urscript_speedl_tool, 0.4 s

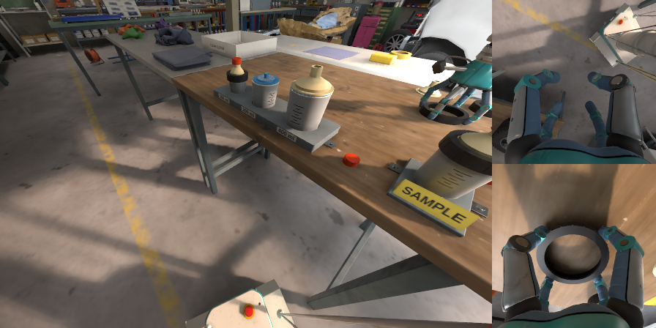R 573 236 439, 0 100 1, 91 0 41, 92, tips 0 -54 124, 52 0 123, 0 51 123, -53 0 123. L -453 32 39, 0 100 0, 93 0 36, 58, tips 0 35 123, 35 0 123, 0 -36 123, -36 0 123. Base. Head -21 46. Camera 250, 0 72 69, 100 0 0

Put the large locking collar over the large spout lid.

speedl(in_tool([0.003, -0.013, -0.038, 0.01, 0.00, -0.09]), a=5) # right
rq_move(101) # right
set_thumb([0.000, 0.033, -0.011]) # right
set_index([-0.037, 0.000, -0.029]) # right
set_middle([0.000, -0.037, -0.029]) # right
set_ring([0.040, 0.000, -0.028]) # right
speedl(in_tool([0.000, 0.000, 0.000, 0.00, 0.00, 0.00]), a=5) # left
rq_move(138) # left
set_thumb([0.000, 0.000, 0.000]) # left
set_index([0.000, 0.000, 0.000]) # left
set_middle([0.000, 0.000, 0.000]) # left
set_ring([0.000, 0.000, 0.000]) # left
set_base([0.000, 0.000, 0.000])
set_head([0.00, 0.00])
